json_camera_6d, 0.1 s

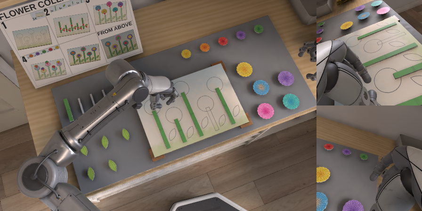R 471 -130 1021, -28 35 90, -16 -94 31, 40, tips 13 12 129, 16 89 130, 7 47 80, -11 44 72. L 19 -1 1079, 8 56 83, -91 38 -16, 5, tips 17 -35 123, 18 -67 124, 6 -47 80, -11 -44 71. Base. Camera 1089, 0 -31 -95
{"right": {"position": [0.471, -0.130, 1.021], "rotation": [-0.948, 0.054, -0.313, -0.156, -0.937, 0.313], "gripper": 0.040, "thumb": [0.013, 0.012, 0.129], "index": [0.016, 0.089, 0.130], "middle": [0.007, 0.047, 0.080], "ring": [-0.011, 0.044, 0.072]}, "left": {"position": [0.019, -0.001, 1.079], "rotation": [0.405, 0.739, -0.538, -0.910, 0.379, -0.165], "gripper": 0.005, "thumb": [0.017, -0.035, 0.123], "index": [0.018, -0.067, 0.124], "middle": [0.006, -0.047, 0.080], "ring": [-0.011, -0.044, 0.071]}, "base": [0.000, 0.000, 0.000]}

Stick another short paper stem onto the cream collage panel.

{"right": {"position": [0.471, -0.130, 1.021], "rotation": [-0.949, 0.054, -0.312, -0.156, -0.937, 0.314], "gripper": 0.040, "thumb": [0.013, 0.012, 0.129], "index": [0.016, 0.089, 0.130], "middle": [0.007, 0.047, 0.081], "ring": [-0.011, 0.044, 0.072]}, "left": {"position": [-0.041, 0.000, 1.080], "rotation": [0.405, 0.735, -0.544, -0.910, 0.380, -0.164], "gripper": 0.005, "thumb": [0.017, -0.035, 0.123], "index": [0.018, -0.066, 0.124], "middle": [0.006, -0.047, 0.081], "ring": [-0.011, -0.044, 0.071]}, "base": [0.000, 0.000, 0.000]}
